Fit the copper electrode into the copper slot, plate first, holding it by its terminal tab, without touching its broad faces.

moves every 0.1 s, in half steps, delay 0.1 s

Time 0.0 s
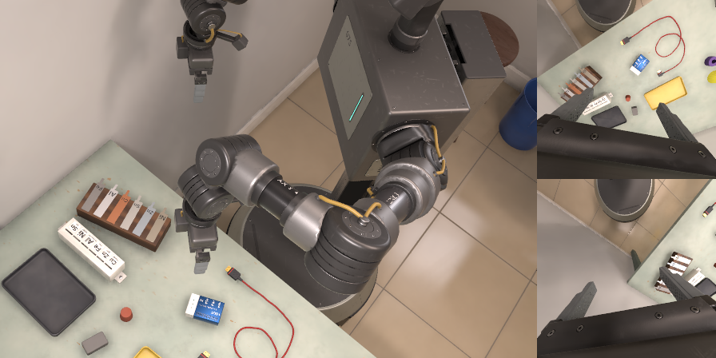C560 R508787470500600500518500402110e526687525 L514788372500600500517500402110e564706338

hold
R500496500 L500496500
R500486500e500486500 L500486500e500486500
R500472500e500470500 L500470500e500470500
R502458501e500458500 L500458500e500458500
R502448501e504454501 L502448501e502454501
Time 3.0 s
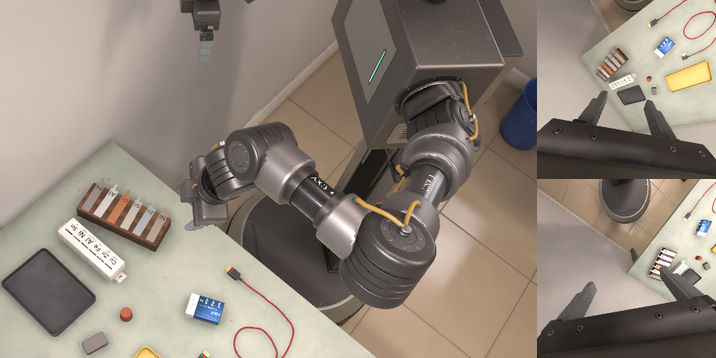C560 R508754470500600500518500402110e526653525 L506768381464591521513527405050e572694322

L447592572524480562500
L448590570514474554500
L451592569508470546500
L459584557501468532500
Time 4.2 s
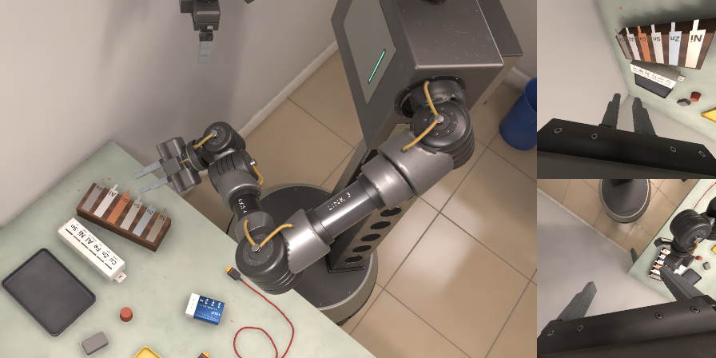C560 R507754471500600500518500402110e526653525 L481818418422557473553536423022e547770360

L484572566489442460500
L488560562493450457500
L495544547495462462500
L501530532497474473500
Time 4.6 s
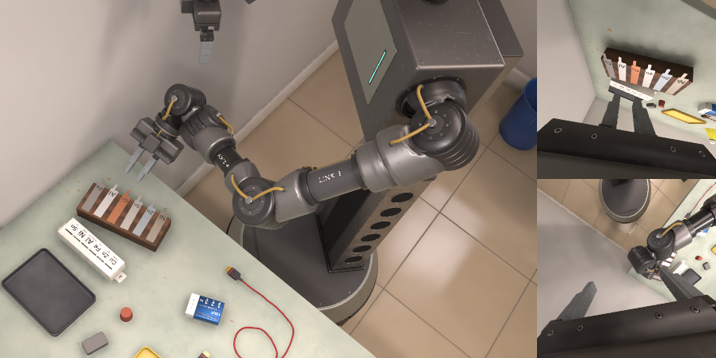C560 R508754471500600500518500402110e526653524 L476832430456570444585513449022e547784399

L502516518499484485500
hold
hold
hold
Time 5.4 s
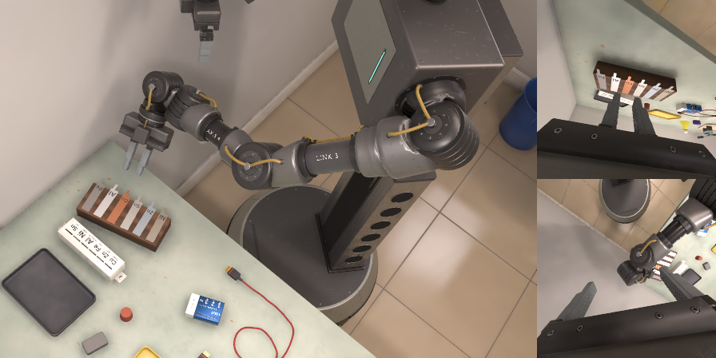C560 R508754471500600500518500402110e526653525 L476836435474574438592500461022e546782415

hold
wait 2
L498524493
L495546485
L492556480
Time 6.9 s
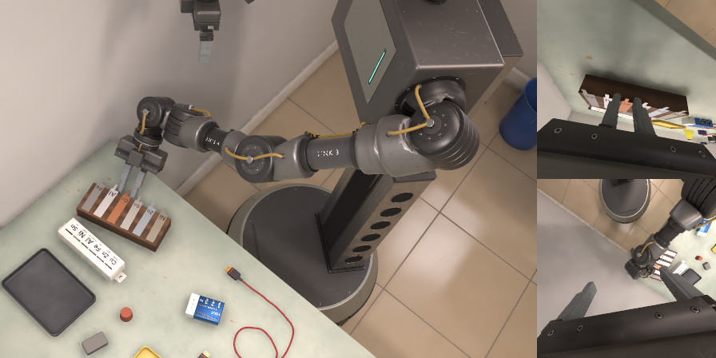C560 R508754471500600500518500402110e526653525 L474852428474574438592500461022e547783420

hold
L500500500500500500478
hold
hold
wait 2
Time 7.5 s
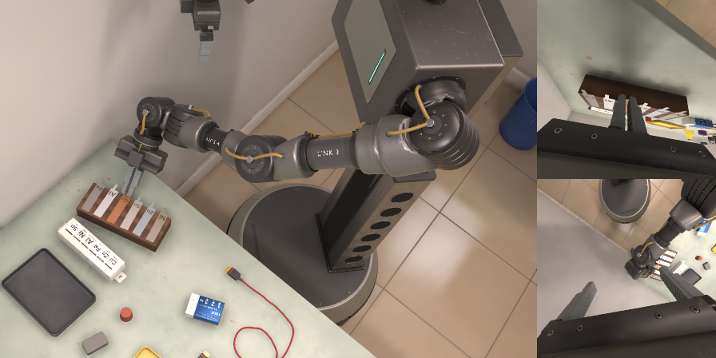C560 R508754471500600500518500402110e526653525 L474852428474574438592500461005e547783420

hold
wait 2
L500494500
L500488500499502497500
L500478496496510492500
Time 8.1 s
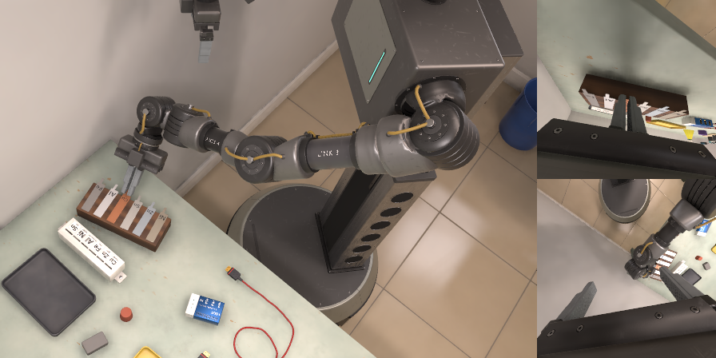C560 R508754471500600500518500402110e526653525 L474851428474574438592500460005e547783419

L500470489492520486500
L499468480488536476500
L497470473482548463500
L496474464476560455500
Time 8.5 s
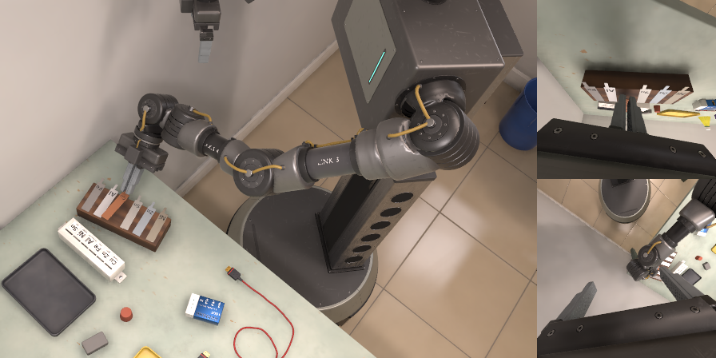C560 R508754471500600500518500402110e526653525 L474845426472574439581485444005e546784412

L496478460472570449500
L497478452469574446500
L496474447467574445500
L495470445467572445500
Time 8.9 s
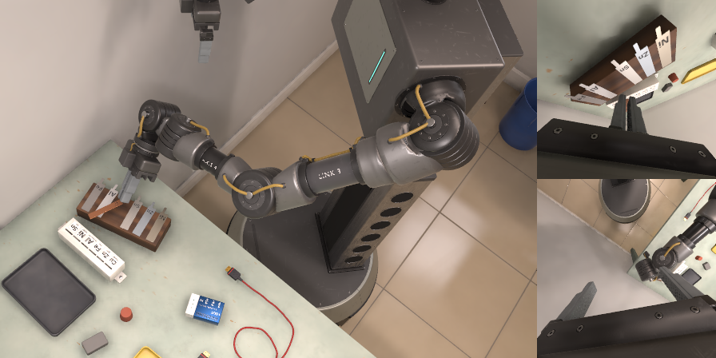C560 R508754471500600500518500402110e526653525 L473840417468572439533448421005e546784401

L495470445467570445500
L497470445465570446500
L498468444463572445500
L496470443463572445500
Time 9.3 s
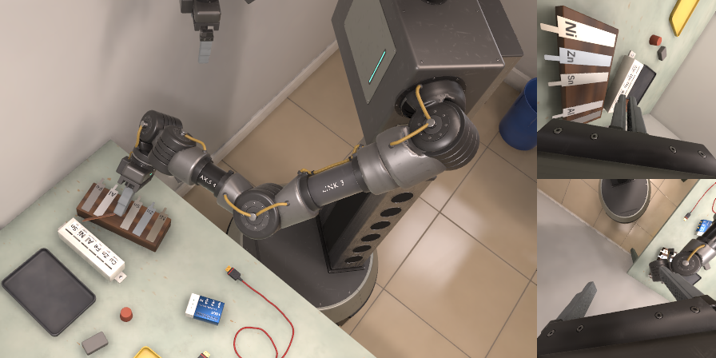C560 R508754471500600500518500402110e526653525 L472834405464571439469429437005e547784390

L495474445463572445500
L495478445461572445500
L495482445460570447500e490480475
L494486447460570447500e486476474
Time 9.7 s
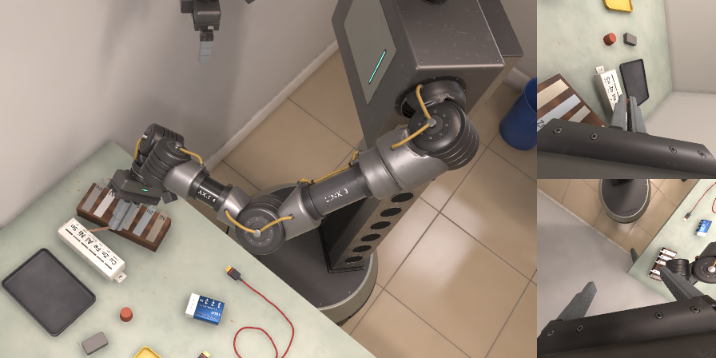C560 R508754470500600500518500402110e526653525 L471829393460569440420441486005e547782382

L494492453460568447500e494480466
L498498461461564451500e501484462
L497502467463558456500e498482465
L499506474469548463500e496480471
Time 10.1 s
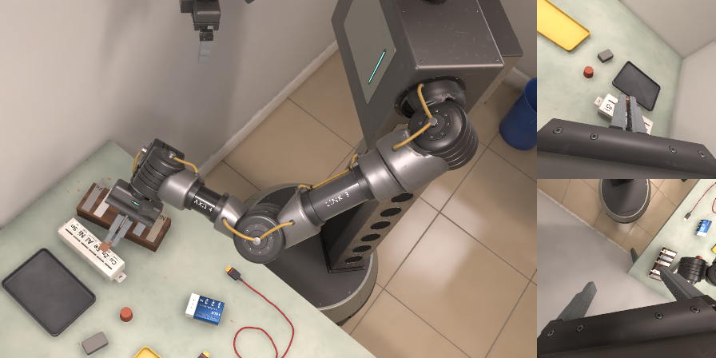C560 R508754471500600500518500402110e526653525 L470827384456568441411478540005e546778375

L498506482478534473500e495484479
L499506491489520485500e501492485
L500504496496510494500
hold
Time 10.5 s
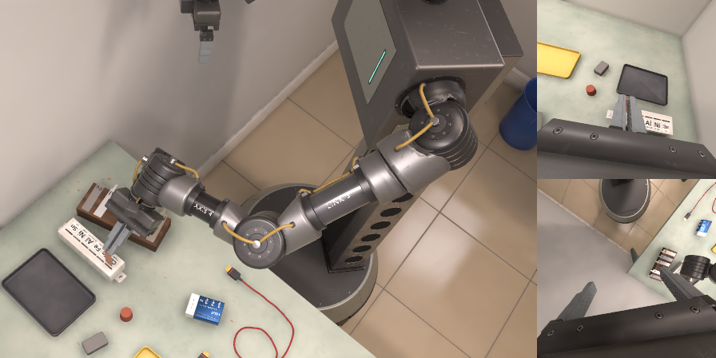C560 R508754471500600500518500402110e526653525 L470829381455567441421499561005e545775371

hold
hold
L499500502498500499500
hold
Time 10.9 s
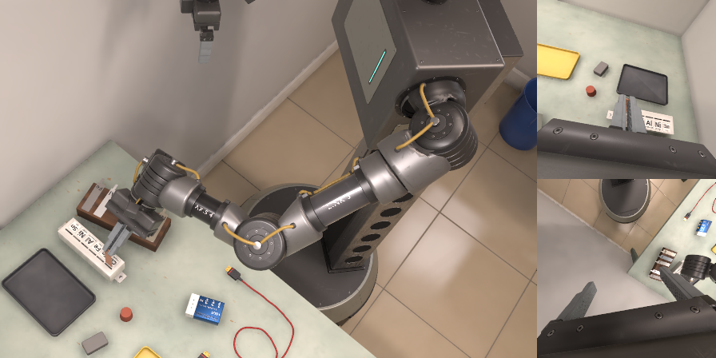C560 R508754470500600500518500402110e526653525 L470829380454567442421500561005e545774370

hold
hold
L503498499
hold
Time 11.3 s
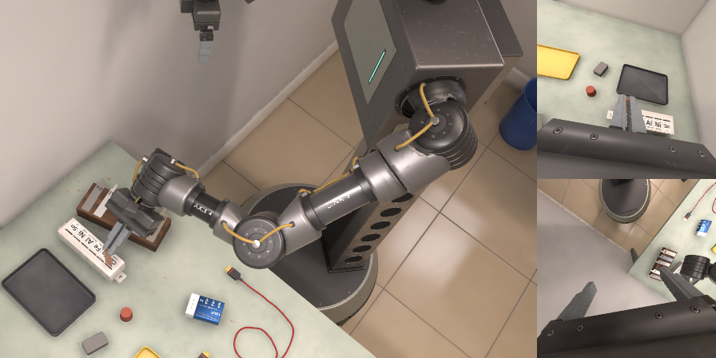C560 R508754471500600500518500402110e526653525 L470829381454567441421500561005e545774370

hold
hold
L498504499
L496510499
L498510499
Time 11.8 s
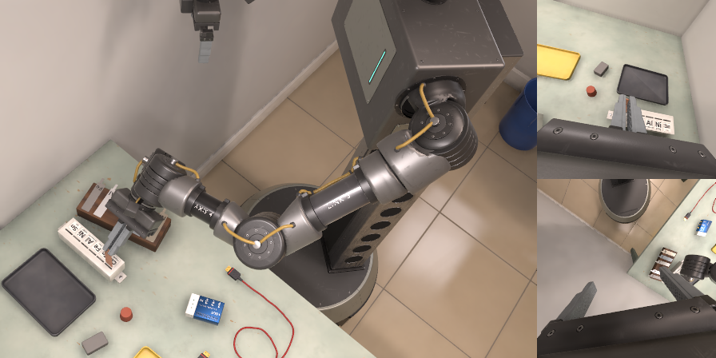C560 R508754471500600500518500402110e526653525 L470829380454567441421500561005e545774370

L500508500
L502506501
L500504500
L500506500
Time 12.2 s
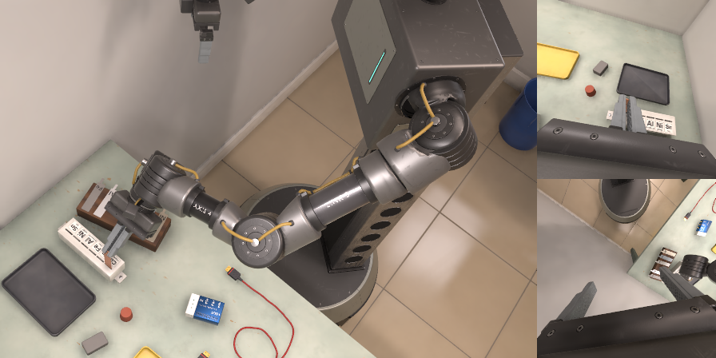C560 R508754470500600500518500402110e526653525 L469831380454567441421500561005e545774370

L500506500
hold
hold
hold
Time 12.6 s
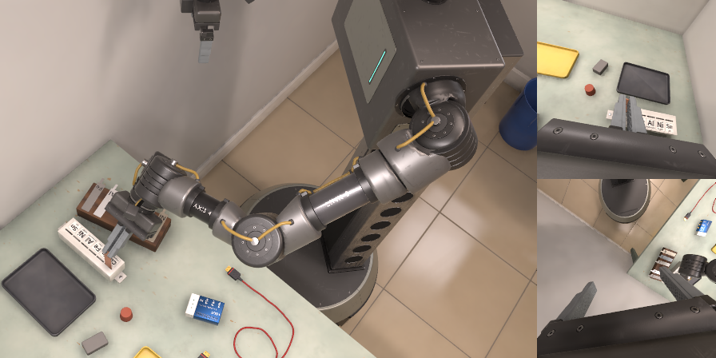C560 R508754471500600500518500402110e526653525 L469832380454567441421500561005e544773370

hold
L502500501
hold
hold
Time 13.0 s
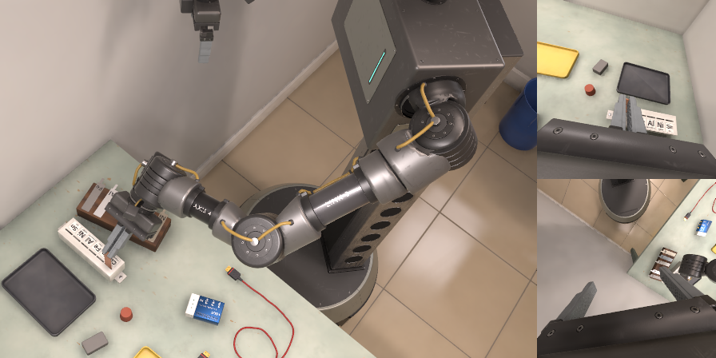C560 R508754471500600500518500402110e526653525 L469832380454567441421500561005e544773370

hold
L502500501
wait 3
L501508498
L501516498
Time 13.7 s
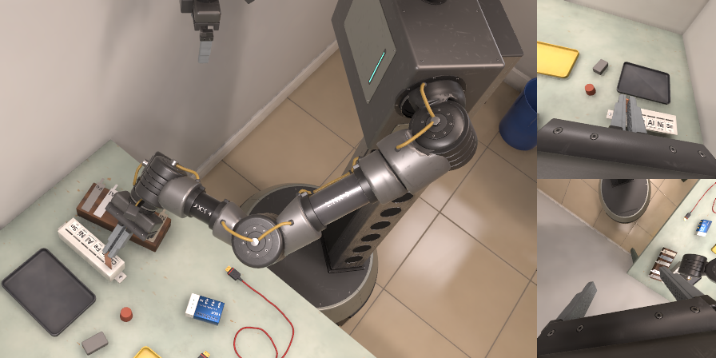C560 R508754471500600500518500402110e526653525 L470832380454567441421500561005e545773370

L500520500
L500522500
L500520500
L500516500
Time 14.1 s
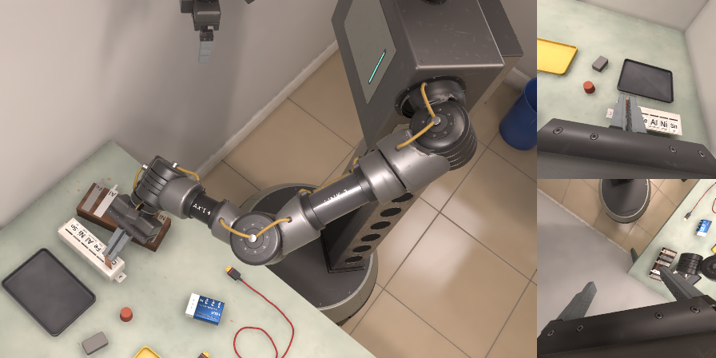C560 R508754471500600500518500402110e526653525 L470837380454567441421500561005e544772370

L502512501
L502510501
hold
hold
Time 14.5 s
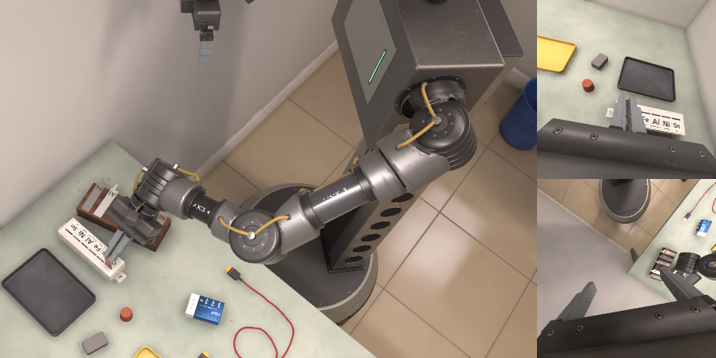C560 R508753471500600500518500402110e526653525 L470839381454567441421500561005e544772370

hold
L501502498
L501500498501500498517
hold
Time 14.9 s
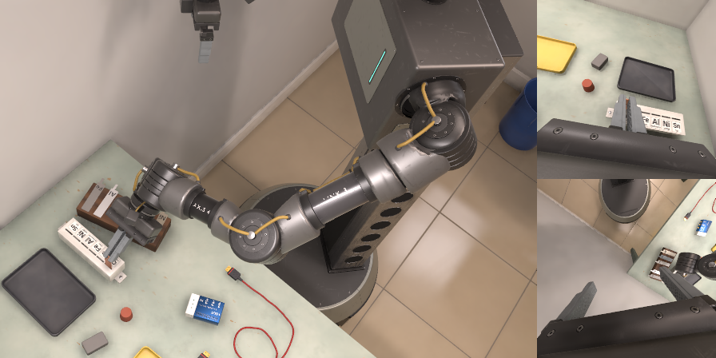C560 R508754471500600500518500402110e526653525 L470839380454567441421500561005e544772370

L503500499500500500500
hold
L501498503500500500511
L505484508
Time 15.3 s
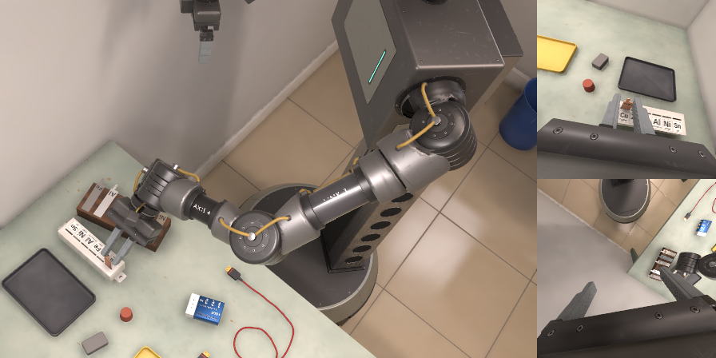C560 R508754470500600500518500402110e526653525 L470839380454567441421500561033e544773370

L513466518500500500516
L520442531
L526426538500502500508e548570533
L526426533e556576538
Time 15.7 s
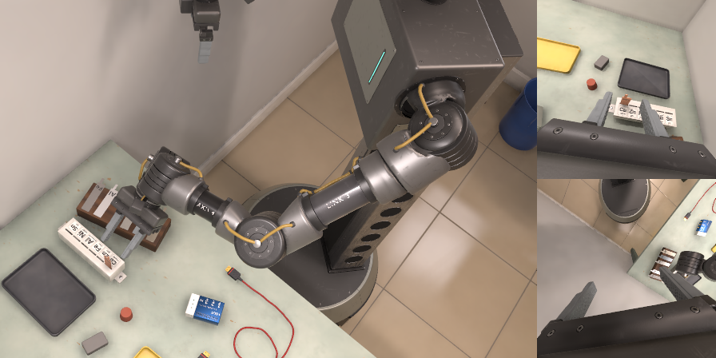C560 R507754470500600500518500402110e526653525 L473830385454567442421500562054e546777372

L525436524e545562538
L519454518497498501500
L513472511
L504486506
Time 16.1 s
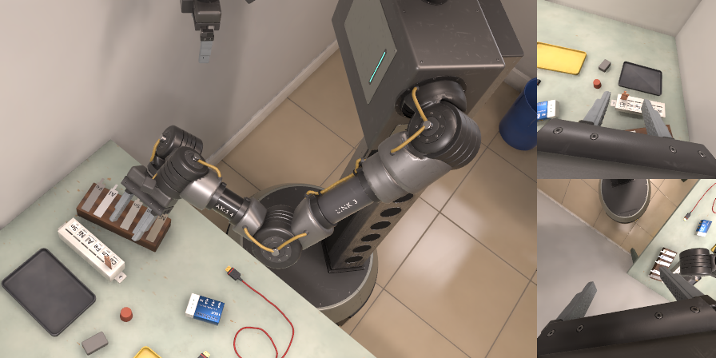C560 R508753471500600500518500402110e526653525 L477818390454567442422500562055e556790379

hold
hold
hold
hold
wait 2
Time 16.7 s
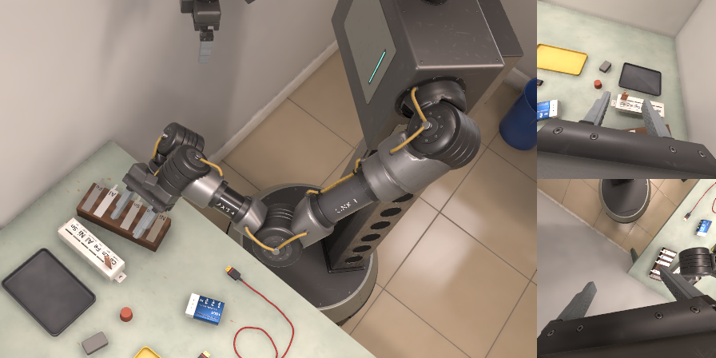C560 R508754471500600500518500402110e526653525 L478817390454567441421500562055e556791381

hold
L500498500
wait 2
L499500502
hold
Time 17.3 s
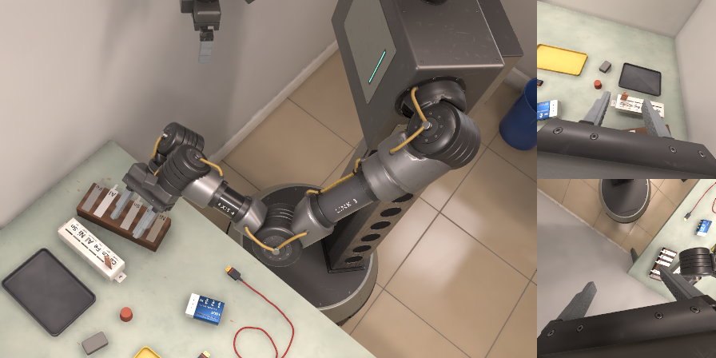C560 R508754471500600500518500402110e526653525 L478817390454567441421500562055e556791381

hold
hold
hold
hold
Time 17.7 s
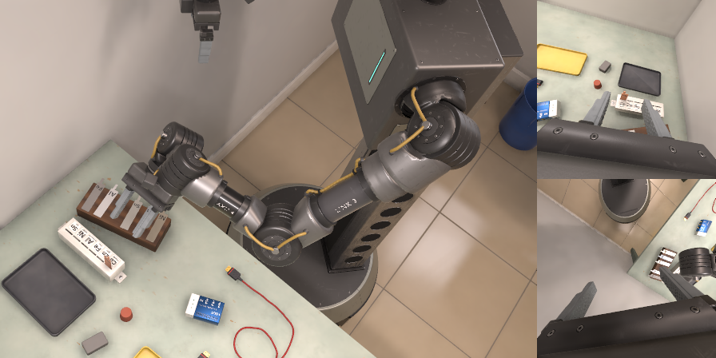C560 R508754471500600500518500402110e526653525 L477817391454567441421500562055e556791381

hold
hold
hold
hold
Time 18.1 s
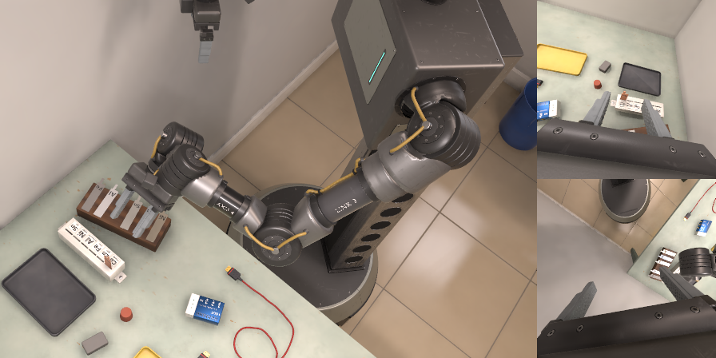C560 R508754471500600500518500402110e526653525 L477817391454567441421500562055e556791381

done
